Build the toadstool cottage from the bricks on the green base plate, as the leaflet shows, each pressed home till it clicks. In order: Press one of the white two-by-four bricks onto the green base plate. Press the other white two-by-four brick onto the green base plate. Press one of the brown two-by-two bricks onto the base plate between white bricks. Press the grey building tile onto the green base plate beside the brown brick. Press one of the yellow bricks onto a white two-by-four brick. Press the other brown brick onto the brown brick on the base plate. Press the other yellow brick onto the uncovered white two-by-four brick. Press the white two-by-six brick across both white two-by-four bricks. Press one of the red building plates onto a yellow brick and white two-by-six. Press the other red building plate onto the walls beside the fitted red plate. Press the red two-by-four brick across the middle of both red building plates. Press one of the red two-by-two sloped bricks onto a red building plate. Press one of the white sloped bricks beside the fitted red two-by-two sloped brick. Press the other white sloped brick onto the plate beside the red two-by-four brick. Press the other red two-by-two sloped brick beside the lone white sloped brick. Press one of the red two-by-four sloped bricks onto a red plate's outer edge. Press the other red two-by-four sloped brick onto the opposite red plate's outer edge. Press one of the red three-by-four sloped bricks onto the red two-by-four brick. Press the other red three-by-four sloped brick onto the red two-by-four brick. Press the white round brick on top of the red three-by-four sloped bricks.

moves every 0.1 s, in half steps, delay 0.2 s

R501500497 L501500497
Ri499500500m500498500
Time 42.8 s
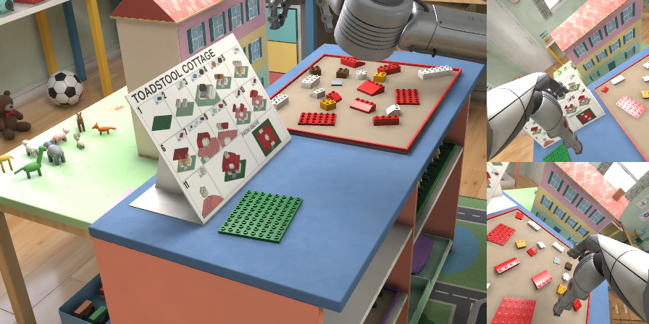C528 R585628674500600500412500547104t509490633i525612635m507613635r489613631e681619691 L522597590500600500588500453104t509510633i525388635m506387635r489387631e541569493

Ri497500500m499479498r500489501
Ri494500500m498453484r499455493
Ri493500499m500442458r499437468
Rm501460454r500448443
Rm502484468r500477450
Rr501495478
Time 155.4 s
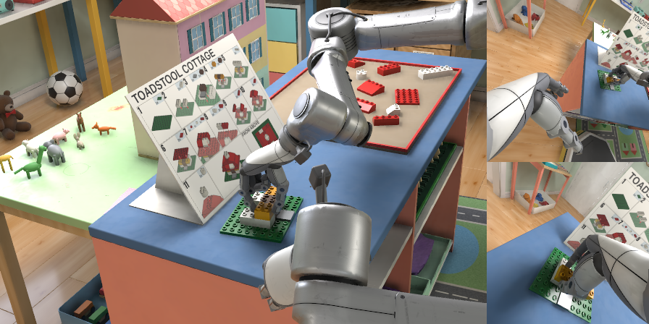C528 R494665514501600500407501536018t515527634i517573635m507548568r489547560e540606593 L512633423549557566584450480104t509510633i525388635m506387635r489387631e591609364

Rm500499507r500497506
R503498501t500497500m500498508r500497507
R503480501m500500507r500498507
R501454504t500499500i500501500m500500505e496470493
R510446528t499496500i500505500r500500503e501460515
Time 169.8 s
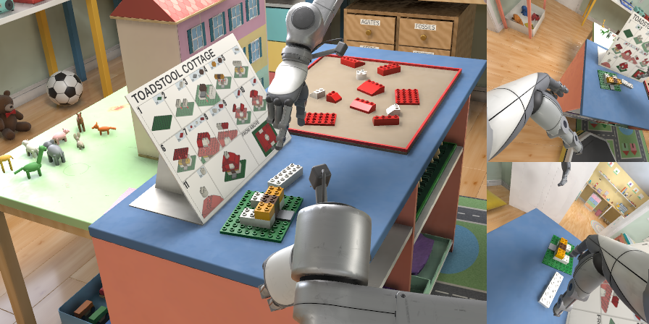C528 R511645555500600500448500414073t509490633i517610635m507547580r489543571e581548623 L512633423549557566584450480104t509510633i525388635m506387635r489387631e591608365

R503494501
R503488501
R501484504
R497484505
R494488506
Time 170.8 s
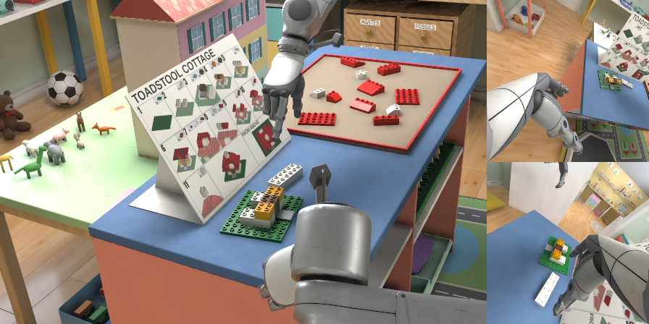C528 R509641556500600500448500414073t509490633i517610635m507547580r489543571e582546622 L512633423549557566584450480104t509510633i525388635m506387635r489387631e591608365

R501500504
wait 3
R501500502
R500496506501500502500
R499490517502500506500
R497482528501498510500
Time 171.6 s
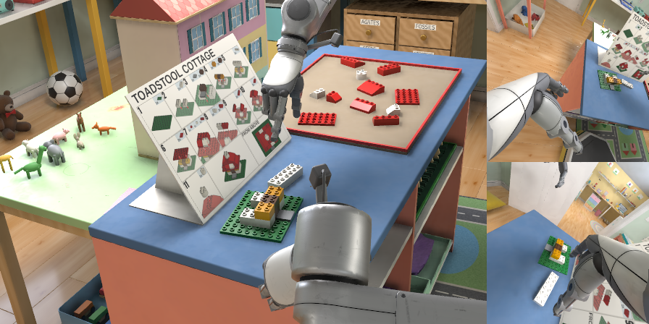C528 R509641556500600500448500414073t509490633i517610635m507547580r489543571e582546622 L512633423549557566584450480104t509510633i525388635m506387635r489387631e591608365

R494474540503498516500e519490513
R493464549503498520500e529486516
R496458556503496522500e538484519
R498454564505496526500e546488524
R500452568505496528500e553492531
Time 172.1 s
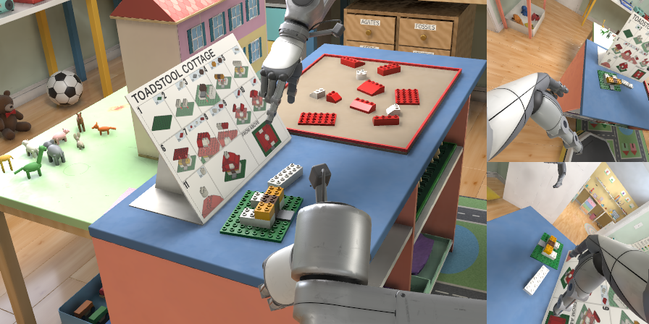C528 R507634565487599502450495414073t509490633i517610635m507547580r489543571e588544627 L512633423549557566584450480104t509510633i525388635m506387635r489387631e591608365

R503450571506494530500e558498535
R505452572505494532500e562506538
R509456571505494534500e563516542
R513464563506494536500e562528545
R516472554506492536500e558540546
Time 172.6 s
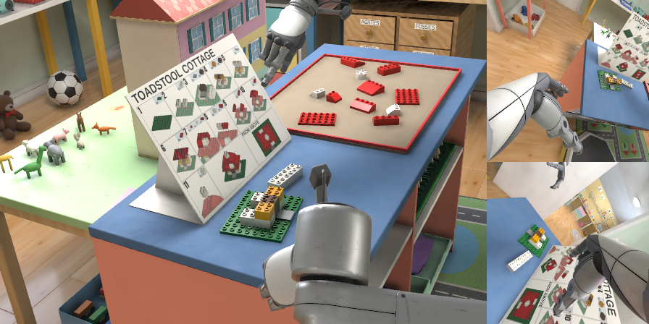C528 R506621582461592504457486411073t509490633i517610635m507547580r489543571e605544638 L512633423549557566584450480104t509510633i525388635m506387635r489387631e591608365

R517478543503492535500e553554545
R518486528503490535500e542564543
R515496508503486533500e528574539
R514504487503482533500e515590537
R516508465503480535500e505598532
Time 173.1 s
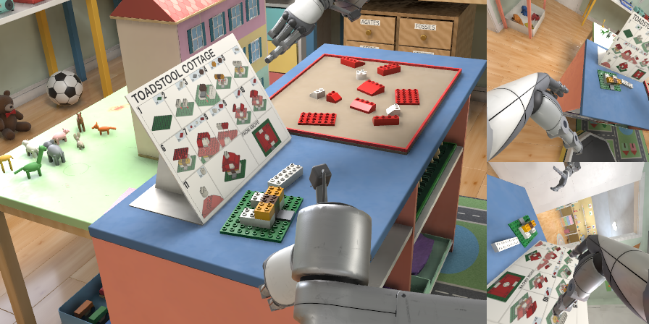C528 R507614592434575502471477407073t509490633i517610635m507547580r489543571e622558652 L512633423549557566584450480104t509510633i525388635m506387635r489387631e591608365

R514508442503478535500
R508510430501480527500
R483514444492494513500
R458528476484514489500e438568498
R449546494481524468500e428554488 Le491504505
